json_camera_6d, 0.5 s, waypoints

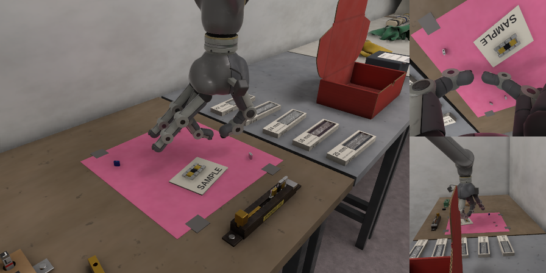R 24 -1 664, -3 88 48, -95 12 -28, 12, tips 0 -19 158, 30 125 156, 0 17 160, -30 122 159. Base. Camera 379, 0 -87 -49
{"arm": {"position": [0.024, -0.001, 0.664], "rotation": [0.302, 0.467, -0.831, -0.953, 0.123, -0.277], "gripper": 0.012, "thumb": [0.000, -0.019, 0.158], "index": [0.030, 0.125, 0.156], "middle": [0.000, 0.017, 0.160], "ring": [-0.030, 0.122, 0.159]}, "base": [0.000, 0.000, 0.000]}

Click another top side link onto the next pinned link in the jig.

{"arm": {"position": [-0.037, -0.033, 0.735], "rotation": [0.803, 0.293, -0.518, -0.595, 0.356, -0.721], "gripper": 0.013, "thumb": [0.000, -0.018, 0.157], "index": [0.030, 0.124, 0.156], "middle": [0.000, 0.016, 0.160], "ring": [-0.030, 0.125, 0.157]}, "base": [0.000, 0.000, 0.000]}
